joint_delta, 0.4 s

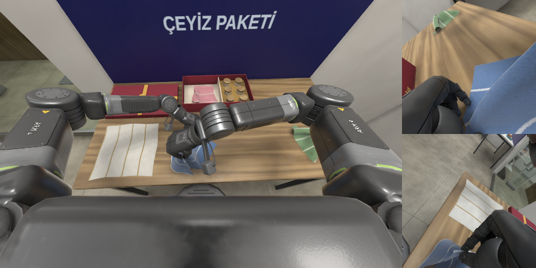R joints 74 23 -89 130 62 -61 20, 229 68 161, 0 0 -100, 1 100 0, 0, tips 15 39 125, 17 51 126, 6 45 63, -10 43 56, -22 42 51. L joints 75 31 -107 89 109 -38 -48, 400 34 15, -9 0 -100, 2 100 -1, 30, tips 15 -16 125, 16 -78 125, 6 -43 74, -10 -40 66, -21 -39 59. Torso joints 342. Base. Head 0 60. Camera 65 1 616, 49 0 -87, 0 -100 0

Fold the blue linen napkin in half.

R500500500499501500499500t501523491i503479490m500500500r500500500l500500500 L498503501499501499495492t500495500i499505500m500500500r500500500l500500500 B500500500
